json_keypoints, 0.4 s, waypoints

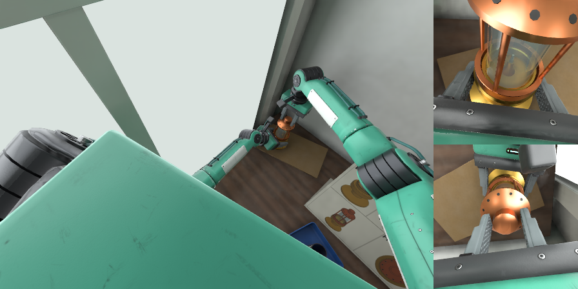R 712 56 174, 0 0 -100, 27 96 0, 40. L 713 55 46, 73 -48 -49, -55 -83 0, 76. Base. Camera 116 37 791, 45 28 -84, 53 -85 0
{"right": {"points": [712.0, 55.9, 293.9, 704.3, 27.1, 173.9, 720.5, 84.8, 174.0]}, "left": {"points": [625.9, 112.7, 104.4, 686.4, 14.8, 45.6, 739.7, 95.1, 45.5]}, "base": [0.0, 0.0, 0.000]}

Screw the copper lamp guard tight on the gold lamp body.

{"right": {"points": [712.3, 54.9, 294.3, 729.7, 30.5, 174.3, 695.2, 79.5, 174.3]}, "left": {"points": [625.4, 112.9, 105.1, 688.6, 18.8, 46.5, 736.6, 91.1, 46.3]}}
